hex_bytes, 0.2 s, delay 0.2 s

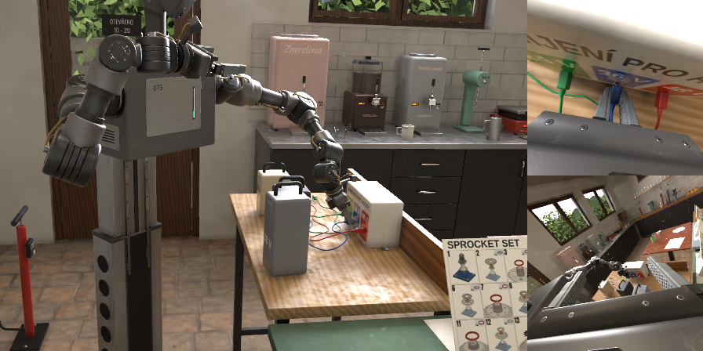R -91 94 1339, 68 7 73, 69 28 -67, 110. L 345 698 1911, 49 87 8, 16 0 -99, 15. Base. Camera 757, 1 27 96, 100 -4 0

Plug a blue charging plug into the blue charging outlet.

8008008008008008000008197F780C7F6834803FFF800800800
